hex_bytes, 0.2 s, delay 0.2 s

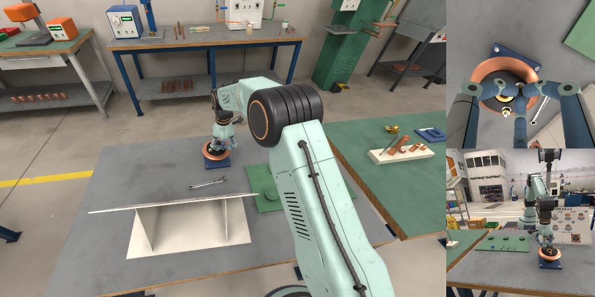R 1 596 569, 0 100 1, 9 1 -100, 8, tips 0 -12 132, 10 6 132, -10 6 132. Base. Camera 1551, 0 73 69, 100 0 0

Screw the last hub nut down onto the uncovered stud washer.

8057EF7FF800800800FFF800800800800800800800800800800800800
